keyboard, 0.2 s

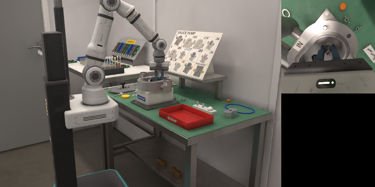R 106 397 1671, 0 100 0, 99 0 -15, 22. Base. Camera 529, 0 27 96, 100 2 0

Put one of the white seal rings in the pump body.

> r4
